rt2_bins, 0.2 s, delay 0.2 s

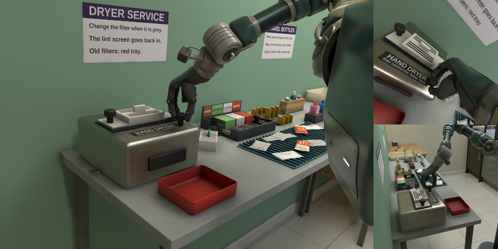R 381 -414 144, -1 -1 -100, 82 -57 0, 26, tips 15 23 124, 24 64 126, 6 62 126, -10 43 56, -22 42 50. Base. Camera 221 382 372, 17 -94 -30, -98 -20 8

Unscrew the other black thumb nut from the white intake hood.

0 128 129 146 128 128 128 152 128 130 128 128 128 128 128 128 128 128 127 131 128 127 130 128 128 128
